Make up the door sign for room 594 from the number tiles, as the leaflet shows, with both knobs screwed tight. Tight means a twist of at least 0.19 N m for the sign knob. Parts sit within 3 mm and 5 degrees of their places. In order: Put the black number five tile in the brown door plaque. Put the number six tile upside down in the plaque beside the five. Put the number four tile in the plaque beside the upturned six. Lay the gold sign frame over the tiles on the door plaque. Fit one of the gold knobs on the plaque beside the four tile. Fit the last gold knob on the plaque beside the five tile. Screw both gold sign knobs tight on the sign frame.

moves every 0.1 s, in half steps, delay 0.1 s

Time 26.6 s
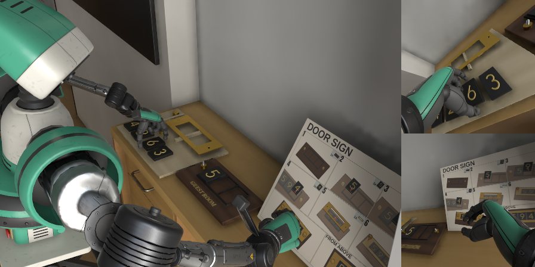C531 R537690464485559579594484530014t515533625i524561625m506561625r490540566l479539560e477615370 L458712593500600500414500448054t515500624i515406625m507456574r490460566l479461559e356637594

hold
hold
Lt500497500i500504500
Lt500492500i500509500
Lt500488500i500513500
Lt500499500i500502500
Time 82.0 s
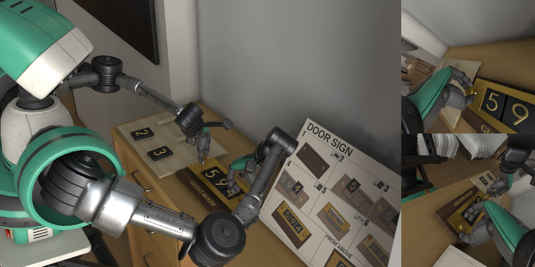C531 R524705509500600500426500567038t515520625i524573625m506573625r490540566l479539560e504666425 L498703554500600500482500402016t515468624i523436625m506437624r490457556l478458551e428646583

R500512500 L502514500
L500510500
R500500500
hold
hold
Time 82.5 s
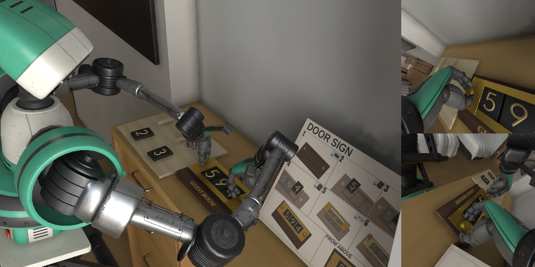C531 R524707509500600500426500567038t515520625i524573625m506573625r490540566l479539560e503667425 L499706554500600500482500402016t514468624i523436625m506437624r490457556l478458551e428647583

hold
R500502498t500507500i500494500m500495500 L500502500
R500504498t500512500i500489500m500489500 L500504500t502484495i499510497m500507497
Rt500503499i500496500m500497500 L500504500i499509497
Rt500507498i500497499m500497499r500500499l500500499 L500502500500502500500t502485495m500506497
Rt501513496i499495498m500495498r500500497l501500497 L500502500500518500500
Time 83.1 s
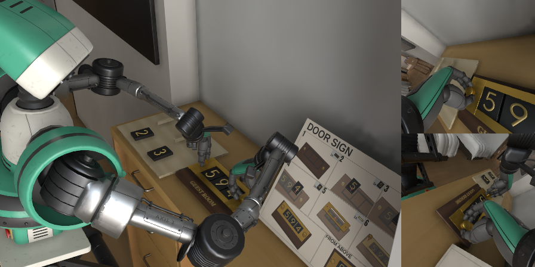C531 R524708509500600500426500567022t515529625i524565626m506566625r490540566l479539560e503667425 L499707554500600500482500402016t514468624i524437625m506437624r490457556l478458551e428648583

Rt502519495i499491498m500491497 L500502500500542500500e476484521
Rr500500497 L498504500500572500500
R498500502500504502500i499492498r500500497l501500497 L498504500498596500500
R498500502500524502500 L498504500498606502500e420474548
R498500500502548500500r500500497 L498504500498610502500
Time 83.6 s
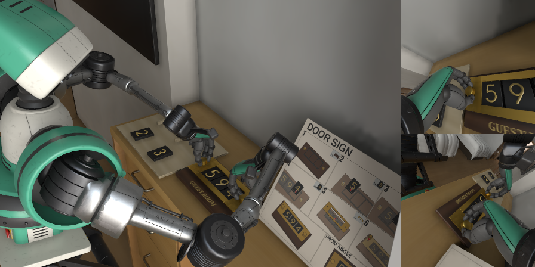C531 R525708509500600500427500568018t515531624i524564625m506564624r490540562l479539556e503667424 L498707554500600500440500420016t514468624i524437625m506437624r490457556l478458551e419644590

R498500500502580498500r500500497l500500498 L498504500498610502500t503485496i499508498m500505499
R500500500500602500500 L496506501498610500500e436478525
R500498500502602502500 L496506501498598500500e458466516
R498498502502592500500i499494498r500501498l500501498 L498506500496584501500
R500498502502584500500e475520474 L498506500496578503500
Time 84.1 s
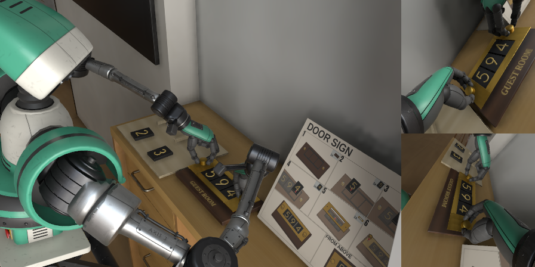C531 R524708508500600499479501598017t515531624i524564625m507564624r490540559l479539553e498670409 L498706554500600501400500495016t514468624i524436625m506437624r490457556l478458551e402637597

R500498502502582500500 L498506502496576503500
R500498502502582500500m499495499r499501499l500501499 L498506502498574500500
R500498502500584500500 L498508500498576500500
R502498502500592500500 L498506500498584502500e534526487
R502498502500600500500m500495498r500502499l500501500 L498506500496592503500
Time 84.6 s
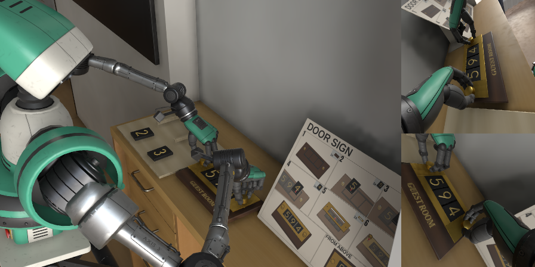C531 R524708508500600500552500586018t515531624i524564625m506564625r490541557l479541551e493675407 L498706555500600501419500559016t515468624i524436625m506437624r490457556l478458551e404637597

R502498502500610500500e493538581 L498506500496600503500
R502498502500614500500 L498506500496604503500
R502496502498588500500 L500504498498582502500e568512464
R502496500498552498500 L498504498498548502500
R502496500498528498500 L498504498500526502500
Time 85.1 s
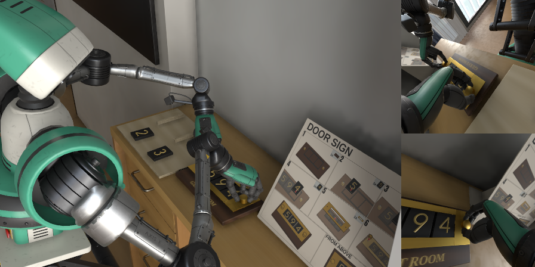C531 R524708509499600501600501506017t515532624i524564625m506564625r490543556l478542551e490684425 L499706555501600500494500600016t515468624i524437625m506437624r490457556l478458551e420643589

R500496498498522500500 L498504498500518502500
R502496498498520500500e502496520 L498504498500518502500
R502496500498520500500 L498504498500518502500
R502496500498520500500 L498504498500520502500
R500496498500520500500 L496504499500520500500
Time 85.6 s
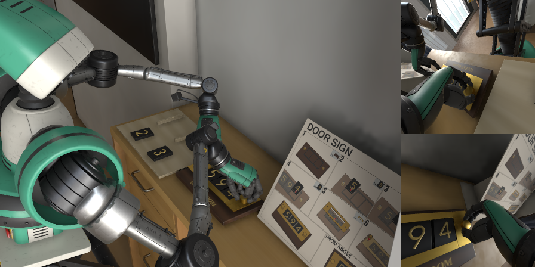C531 R524708509500600501599500484018t515532624i524564625m506564625r490543556l478542551e490685431 L499706555500600500513500599016t515468624i524437625m506437624r490457556l478458551e425643586

R497494507502516500500e525474511 L496504499500518500500
R496494511502516500500e577410497 L498504498500518502500
R500498498498520500500i499492498m500493497e584390492 L498504498500518502500
R502498489498524502500e549426503 L498502498500520500500
R499498494499536504500e539428523 L498502498498532500500
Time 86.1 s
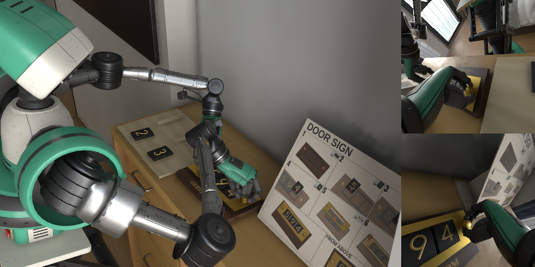C531 R524708510501600501595499468017t514533623i524565625m506566625r490543556l478542551e500672433 L499706555500600500529500596016t516468624i524437625m506438624r490457556l478458551e428643583

R499498496501554504500e543404541 L498502498500550502500
R501498496500564502500e535398552 L500502500500560502500
R501498496498574502500e518414560 L500502500500566502500
R501498496498592502500e505426568 L500500500500584502500t501486495i498510497
R501498496500604502500e497442566 L500500498500594502500
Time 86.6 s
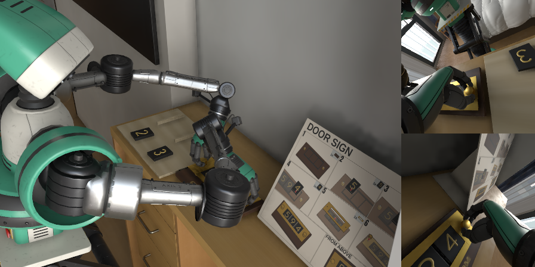C531 R524708509500600501569501428017t516532624i524564625m506563624r490543556l478542551e508651444 L499707555501600500566500575016t516468624i524437625m506437624r490457556l478458551e437643575

R501498496500590502500e493464550 L500500498500580502500
R499498496498564502500m500496499e492480534 L500498500500554502500
R499498496498532502500 L500498500500528502500
hold
R499498496
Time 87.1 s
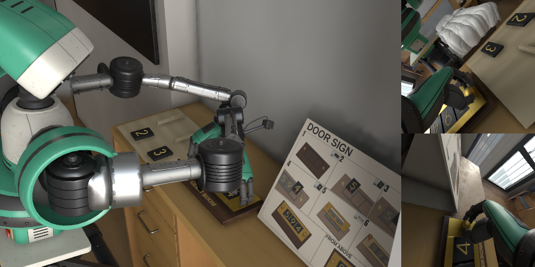C531 R524708509500600500510500401017t514531624i524563625m506563625r490543556l478542551e507642455 L499707555500600499597500526016t515468624i524437625m506437625r490457556l478458551e445641566

R499498496500500500500
Rt504517495i499495499m500495498
hold
hold
R498498498500498502500t502512497i499497499m500497499 L498498498502498500500t501491497i499506498m501503498
R496498501500494502500t500503500i500499500m500499500e500488502 L498498498502494500500t500498500i500501500m500501500
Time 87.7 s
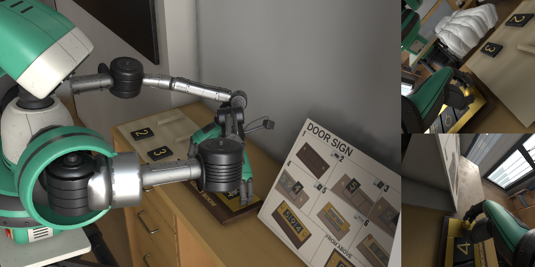C531 R524708509500600500510500400018t515531624i524563625m506563625r490543556l478542551e507642455 L499707555500600500597500525016t515468624i524437625m506437625r490457556l478458551e445641566

R496496501500488500500t500499500i500501500m500501500e502482502 L498496498500488500500t500501500i500499500m500499500
R496494501500478500500t500498500i500501500m500501500e504476499 L498492498500480500500t500501500i500498500m500498500
R498496500498460500500t500498499i500502499m500502499e505472493 L498494498500460500500t500501500i500498500m500498500
R498496500498438500500t500498500i500502500m500503500 L500496500500438498500t500501500i500497500m500497500
R498498500500420500500t500493500i500507500m500507500r500499502l500499501 L498502500500416498500t500506500i500493500m500493500r500501502l500501501e461506548
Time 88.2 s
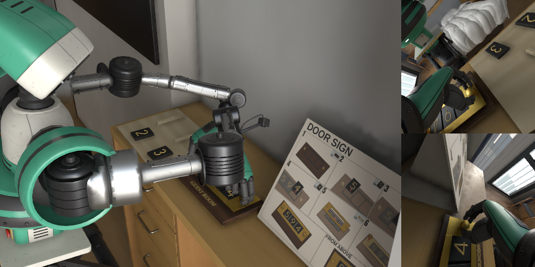C531 R524707509500600500526500403022t515528624i524565625m506565625r490543556l478542551e508637454 L499706554500600500591500541022t515472624i524435625m506435625r490457556l478458551e444641568

R498500500500408500500t500493500m500507500r500497503l500500503 L498502500502400498500t500509500m500493500r500500504l501503503
R500500498500404500500t500494500i500505500m500505500r500498506l500499504e512462449 L498502500502392498500t500507500i500495500r500501504l500501504
R500500498500404500500r500499504l501497504 L498500500500390498500r500503504l500501503e415500576
R498498498500404500500i500501500l501498505 L498500500500390498500m500499500r500503504
R498498498500402500500r500500502 L498500498500390498500r500501505l500500503
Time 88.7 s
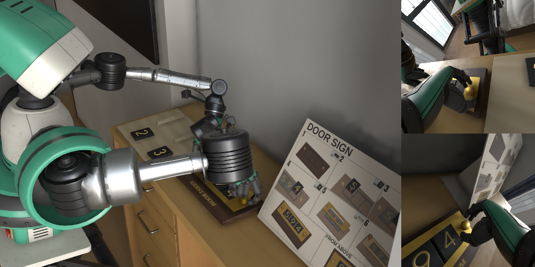C531 R524708509500600500588500452037t514521624i524572625m506573625r490540561l478540555e511628443 L499706555500600501528499596037t515479624i524427625m506428625r490459561l478460555e429643583

R500498498500402500500r500500502e502480418 L498500498499390496500e406484553
R500498498500406500500r500500502l500500502 L498498498499392496500r500500502l500500503
R500498498500414500500r500500502 L500498498499402496500r500500501
R500500498500422500500r500500502e492490436 L500500498502412498500
R502500498502428500500r500500502 L500498500502420498500l501501501e470458512
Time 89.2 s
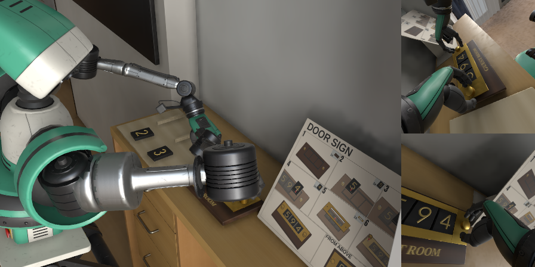C531 R524707509499600500594501534038t514521624i524573625m506573625r490540564l478539559e511624423 L498706555499600501438499578038t515480624i524427625m506427625r490460566l478460558e407638595

R502500500502432500500 L500498500502424498500l501500501
R502498500500436500500e491508455 L500498498500426498500l501500501e483498505
R502500498500438500500 L500498498500428498500
R502502498500438502500 L500498500502428498500
R504500499500438502500 L502496502502430498500
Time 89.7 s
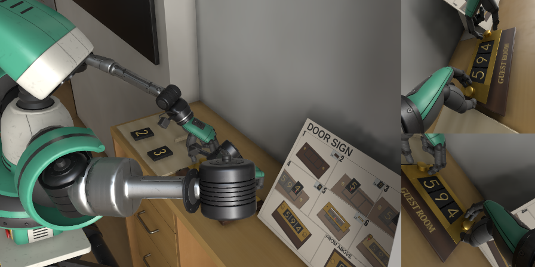C531 R523707509500600500557500582038t514520624i524573625m506573625r490540566l478539560e509623411 L498706554499600500402499522038t515480624i524427625m506427625r490460566l479461559e402634597

R504498499500440500500 L502498500502432498500
R504498499500444500500e501518496 L502498500502434498500
R502498500500444500500e501548484 L500498500502436500500
R500500500500444500500e501568485 L500500498502436500500
R502498500500432500500e502568500 L502498498502426500500
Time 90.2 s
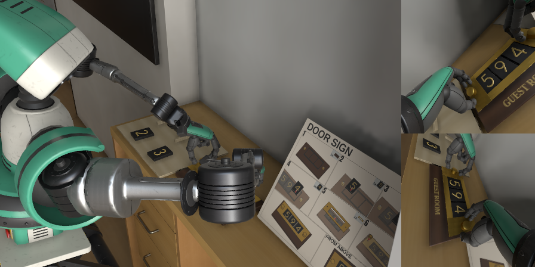C531 R524707509500600499508501600038t514520624i524573625m506573625r490540566l478539560e508625409 L498706555500600500407500463038t515480624i524427625m506427625r490460566l479461560e407638595

R500504498498416500500 L500502498502408500500
R502500500500404500500 L500500500500396500500
R502500502500402500500 L500500498500392502500e581528447
R500498500500412502500 L500500498502404502500
R498498500500426500500e507508568 L497498496502422502500e557504456
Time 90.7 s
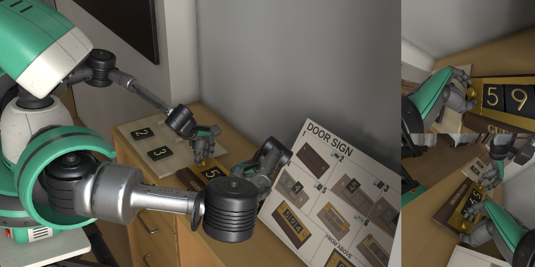C531 R525707509500600500438500579038t514520624i524573625m506573625r490540566l478539560e511639417 L499706555501600499463500407038t515480624i524427625m506427625r490460566l479461560e424643586

R500498500500452500500 L498498498500450502500
R500498500500478498500 L498498500500478502500e518490486
L498502498
hold
hold
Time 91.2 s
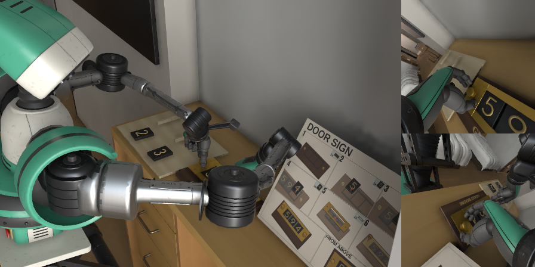C531 R524707509500600501414499551038t514520624i524573625m506573625r490540566l478539560e511640427 L498706555500600500502500400038t515480624i524427625m506427625r490460566l479461560e432643580

hold
R500504502498500500500t501503500i500497500m500497500 L500502498t500497500i500503500m500502500
R500506502t501509500i500491500m500491500 L500504498t500491500i500508500m500508500e506490497
R500506502t501504500i500496500m500497500 Lt500488500i500511500m500511500e504484499
Rt500506499i499498499m500498499r500500499l501500499 Lt500498500i499501500m501500500
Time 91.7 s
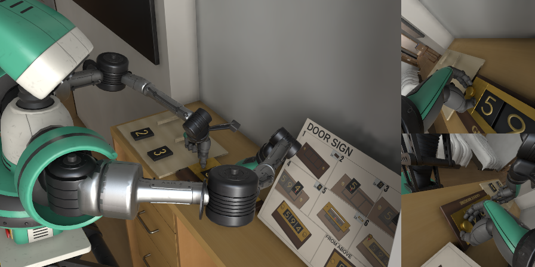C531 R525708509500600500414500551027t515525624i524568625m506568625r490540566l478539560e511640428 L499706554500600500501500400028t515475624i524432625m506432625r490460566l479461560e433643580

Rt499500500i500498500m500498500r500499500l501500500 Lt501493498i499503499m500502499r500500498l500500498
Rt500503500i500496500m500496500r500500501 Lt501489496i499505498m500505498r500500497
Ri500497501r500500501 Lt501486496i499508498m500508498l500500497
R498498500500504500500t500504500i500496500m500496500 L500498500500504500500m500505499r500500497
R498498500500524500500t500499500i500499500m500499500 L500498500500524500500r500500497l501499498e492484510
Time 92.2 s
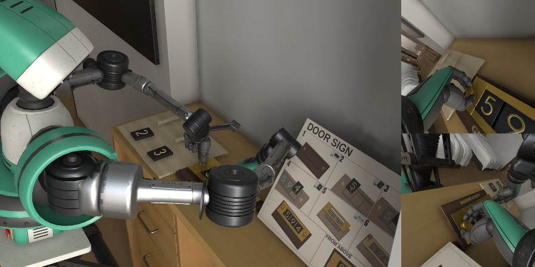C531 R525708509500600500414500551021t515528624i524565626m506564625r490540566l479539560e511640428 L499707554500600500501500400018t515469623i523436625m506436624r490460563l479461557e433641580

R500500500500548500500t500505499i500498499m500498499r500500499l500500499 L500498500500548500500t501489497r500500497l501499498
R500500498502572500500t501511497i499496498m500497498r500500497l500500497e493486432 L500500500500576500500r500500497l501499498
R498500498502590500500t502514496i499494498m500495498 L500500500498598500500i500505499r500500497l500500498e432486550
R496498499502594500500r500500497 L498500500498602500500
R496498501502590500500t503512497i499493499m499494498r500500497l501501497e490460451 L498500500498598500500r500499498l500500498
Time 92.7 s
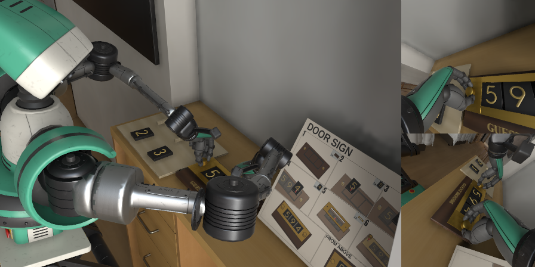C531 R525708509500600499455500589018t514530624i524563625m506563624r490540564l479539557e510638416 L499707554500600500444500417018t515469623i524437625m506436624r491460559l479460554e424637587

R496498501502580500500r500500497 L500500500498588500500t501488497m500505499
R498498500502570500500t504512497r500500497e495452487 L500502502498578500500e444486525
R498498500500564500500i499494498m500495498r500500497l500500498 L500500502498570500500m500505498r499499499l500499499
R496500501500562500500e499468504 L500502500498568500500
R496500501500564500500r500501497l500500498 L500502500498572502500
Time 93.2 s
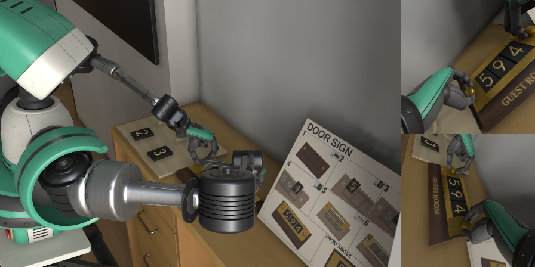C531 R524708509500600499520501598017t514530624i524562625m506563625r490540559l479540554e508627408 L498706554500600500403500476017t516469624i524438625m506437624r490459557l479459552e408634595

R496498503500566500500 L498502500498574502500t500487496m500504499r500499499l500499499
R498498502502568500500 L500502500498574500500
R498498502502566498500m500494498r499501499l500501499e507514523 L500504500496572501500
R498498502502564498500 L500502502498570500500
R499498504500562498500 L500502500498568502500e517510495
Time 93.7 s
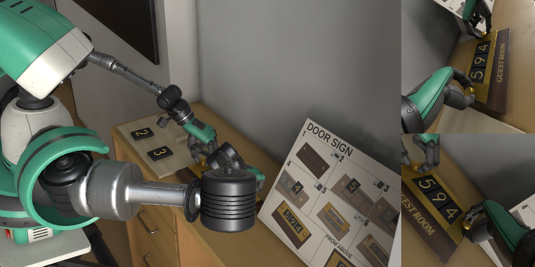C531 R524708509499600500571500571017t514531624i524563625m506563625r490541557l479541552e509628410 L498706554500600500408500540016t516469624i524438625m506437624r490458556l478458551e403630597

R499498504500568500500t504512497r500502499l500501499 L500504500498574502500
R499498504500572500500e512506561 L502502498496582503500
R499498504500578500500 L502502498496588503500
R501498504498590498500 L502502498496600503500t498488496r500499500e569534468
R501498504498598500500 L502502498498610502500
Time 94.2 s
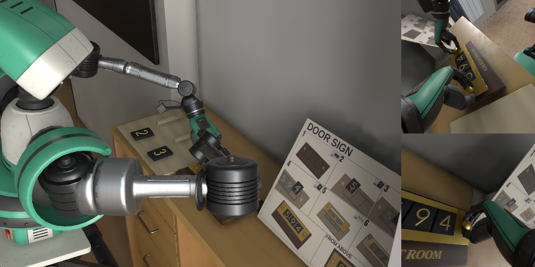C531 R524709509499600501599501514017t514531624i524563625m506563625r490543556l478542551e512631423 L499706555500600501456499590016t517469624i524438625m506437624r490458556l478458551e410637595

R501498504500602500500e497524590 L502502498498614502500e597516442
R499498504500602500500 L501502496499614504500
R499498504498602498500t505512497 L501500496499614504500
R498498502498602500500e484508576 L501500496499614504500t497488497e588500418
R498498502500602500500e482474577 L501498496499614504500
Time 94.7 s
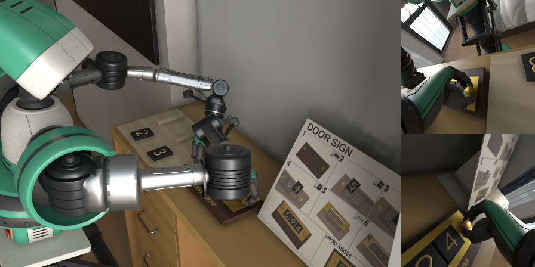C531 R524709509500600500572500431017t515531624i524563625m506563625r490543556l478542551e511638443 L499707555502600500552499585016t517468623i524437625m506436625r490457556l478458551e432642581

R500498502500596500500e481460569 L501498494501606504500
R500498502500580500500e483470550 L499498494501586504500
R500498502500558500500e487480537 L499498494503560504500
R500498502500530500500 L499498494503530504500
Lt496489497i499505499m500506498
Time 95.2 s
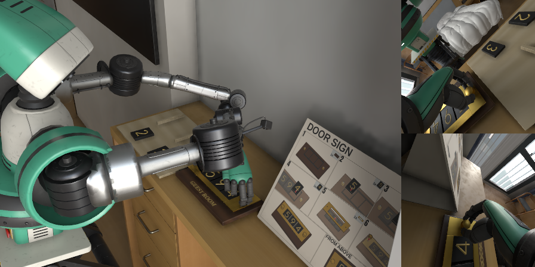C531 R524709509500600500511500401017t516531624i524564625m506563625r490543556l478542551e507631458 L499707555501600500596499527016t516468624i524437625m506436625r490457556l478458551e445640566

L499498496500502502500
hold
hold
R500496500500498500500t501509497m500495498 L497498496500498502500t498491497i499504499m500505498
R502496498500494500500t501504499i499497499m500498499 L497498496500496502500t499496499i500502499m500502499
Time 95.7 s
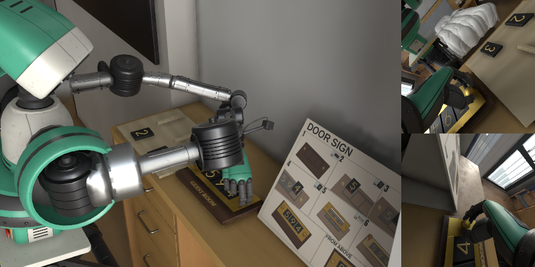C531 R524709509500600500510500400017t516531624i524564625m506563625r490543556l478542551e506631458 L499707555500600500597500526017t515468624i524437625m506436625r490457556l478458551e445640566

R502492498500488500500t500499500i500501500m500501500 L497496496502490500500t500501500i500499500m500499500
R500490498500480500500 L497494496502480500500t500501500m500499500
R500492498498460500500t500499500i500502500m500502500 L498494498500460500500t500502500i500498500m500498500
R500496498498440500500t500499500i500502500m500502500 L498496498500438500500i500497500m500498500
R500498500500420500500t500496500i500505500m500505500e508468470 L498500500502414500500t500504500i500495500m500496500e463504548
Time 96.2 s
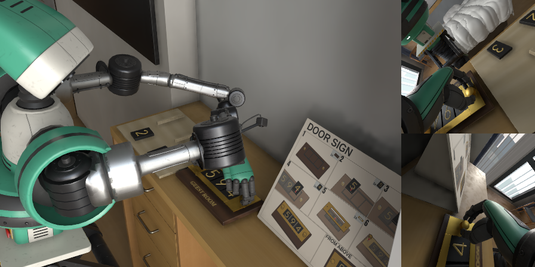C531 R524707509500600500532500405022t516528624i524565626m506564625r490543556l478542551e507629456 L499706555501600500589499546022t515471624i524435625m506434625r490457556l478458551e444640568

R498500500500408500500t499492500i500508500m500508500r500499502l500499501 L498502500502400500500t500508500i500492500m500493500r500500503l500500503
R498498498500404500500i500506500r500498506l501498505 L496500501500394500500t500508500m500495500r500501504l501502505
R498498498498404500500r500498504l500498504e509466443 L496500499500392498500r500502507l501503506e417498575
R498498498500404500500m500502500r500497504l501499506 L498500498500390498500m500499500l500501503
R498500498500404500500r500499505e505470432 L498500498500390498500r500500503l500500502e406486563
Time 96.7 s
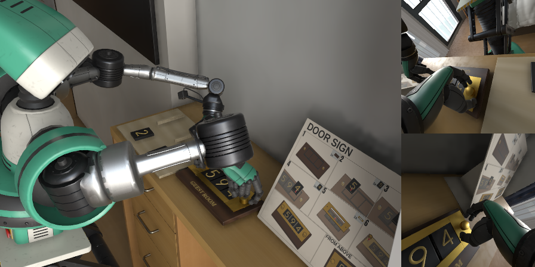C531 R524707509500600500592500460038t515520624i524573626m506573625r490541560l478540555e510621445 L499706555500600501518499598037t515479624i524427625m506427625r490459562l479460556e429641583

R500500498500404500500l501499504 L498500500500390498500r500500502l500500502
R500498498500404500500l500500502e503502410 L498498500502392498500r500500502
R500498498500414500500r500500502l500500501e502526406 L498498498501404496500e436462529
R502500498502426500500r500500501 L500498498501416496500i499500500r500501501l500500501e458448516
R502502498502432500500e494524430 L498500498502422498500r500501501
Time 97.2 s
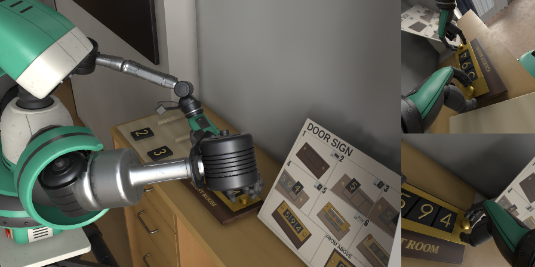C531 R524707509500600499591500540039t515520624i524573626m506573625r490540566l479539559e510619425 L499706555500600501433499574038t515480624i524427625m506427625r490459565l478460559e408635595

R502498500502438500500e492524440 L500496500500430498500l500501501
R502502498500444502500 L500500498500436498500e505448493
R504500499500448502500 L500498500500440498500
R504500499500446500500 L500498500502438500500
R502502498500444500500 L500500500502436500500
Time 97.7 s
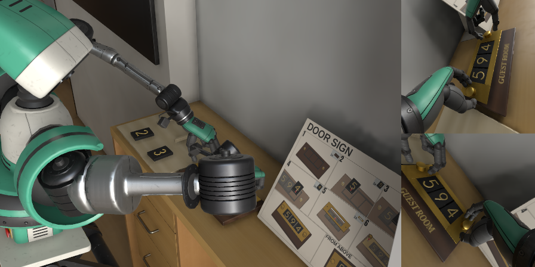C531 R524707509500600500558500582039t515520624i524573626m506573625r490540566l479539559e509621412 L498706554500600500403500523038t515480624i523427625m506427625r490460566l478461560e406622595

R500500500500444502500 L502498500502436498500
R502498500500444500500e498492502 L502496500502436498500e518512497
R502498502500446500500e502526489 L502498500502438498500
R502500500500446500500e502554479 L502498500502440500500
R500500498500446500500e503568483 L500498500500440500500
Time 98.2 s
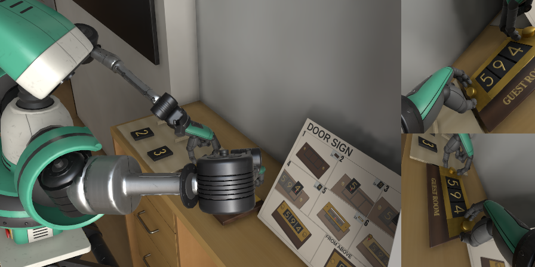C531 R524708509500600500512500599039t515520624i524573626m506573625r490540566l479539559e508620411 L498706554500600500405500468038t515480624i523427625m506427625r490460566l478461560e410625594

R502496500500436500500e504572497 L502496498500430500500
R500504498498420500500 L498504498500412500500e570514464
R502498500500408500500 L502496500502396500500
R500500500500402500500 L502498500502392500500
R500500500500410502500 L500500498502402502500e569524448
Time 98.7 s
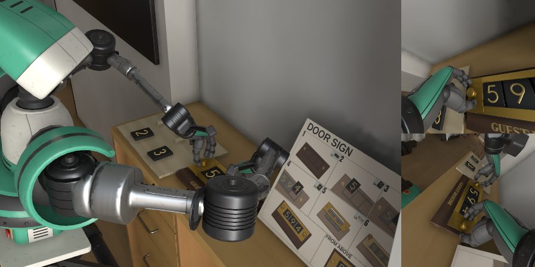C531 R525707508500600500447500585039t515520624i524573626m506573625r490540566l479539559e510636414 L499706554501600499453500412038t515480624i523427625m506427625r490460566l478461560e424628587

R500498502500424502500 L498498498502422502500
R500498500500448500500 L498498498500448502500
R498500500 L498500498500476500500
R500500500498494498500
hold
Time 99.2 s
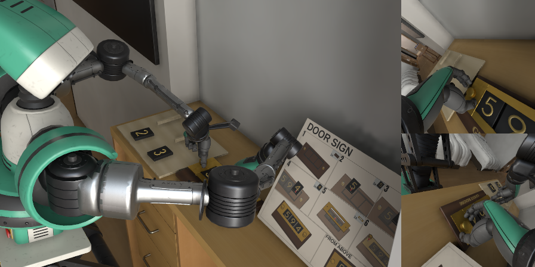C531 R525707509499600501414499552039t515520624i524573626m506573625r490540566l479539559e511640427 L499706554501600500501500400038t515480624i523427625m506427625r490460566l478461560e434633579

L500500500500500502500
L500500500
hold
hold
R498502502t500506500i500494500m500495500 L500502498t500495500i500505500m500505500
R498506502t500512500i500488500m500489500 L500506498t500489500i500511500m500511500
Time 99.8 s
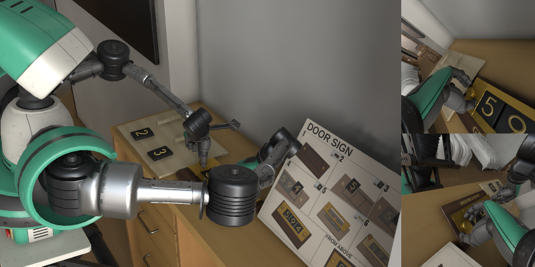C531 R525707509499600500414500551039t515520624i524573626m506573625r490540566l479539559e512640428 L499706554500600500501500400038t515480624i523427625m506427625r490460566l478461560e435633579

R500506502t500509500i500492500m500491500 Lt500489500i500511500m500511500
Rt500505499i499497499m500498499 Lt500496499i500501499m500502499
Rt501509497i499496498m500497498r500500498l500500498 Lt500501500i500501500m500501500
Rt501514496i499493498m500495498r500500497l501500497 Lt500497499i500503499m500503499
Lt501491498i500506499m500506499r500500497l501499498
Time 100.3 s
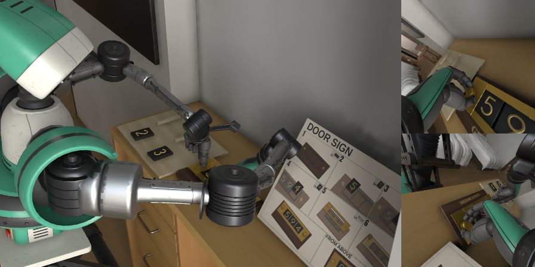C531 R525708509500600500414500551020t515529624i523564625m506565624r490540566l479539559e511640428 L499707554500600500501500400022t515472624i523435625m506435625r490460566l478461560e435634579

R498498500500504500500r500500497l501501497 L500500500500504500500t501486496i499508498m500508497
R498498500502524500500i499493498r500500497 L500500500500524500500r500500497l501499497
R498498500502548498500l500500498 L500498500498548500500r500500497
R498498500500572498500i499494498r500500497l500500498e493484434 L500498500498576500500r500500497l500500498e455474539
R498498500500590500500 L500500500498598500500r500500497l500500498
